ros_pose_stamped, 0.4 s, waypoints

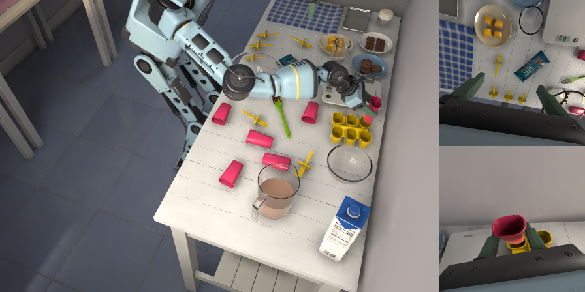R 774 -182 109, 75 16 -64, 20 -98 -1, 50. L 475 151 226, 0 0 -100, 0 -100 0, 110. Base. Camera 614 -1196 1057, -23 56 -79, 93 36 -1
right_pose: {position: {x: 0.7741, y: -0.1816, z: 0.1087}, orientation: {x: -0.900, y: -0.086, z: -0.424, w: 0.048}}
right_gripper: {position: 0.0496}
left_pose: {position: {x: 0.4753, y: 0.1505, z: 0.2258}, orientation: {x: 1.000, y: 0.000, z: 0.000, w: 0.000}}
left_gripper: {position: 0.1100}
base: {forward: 0.0000, left: 0.0000, turn_left: 0.000}

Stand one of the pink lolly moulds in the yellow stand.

right_pose: {position: {x: 0.7705, y: -0.1797, z: 0.0826}, orientation: {x: -0.903, y: -0.083, z: -0.419, w: 0.040}}
right_gripper: {position: 0.0459}
left_pose: {position: {x: 0.4754, y: 0.1506, z: 0.2257}, orientation: {x: 1.000, y: 0.000, z: 0.000, w: 0.000}}
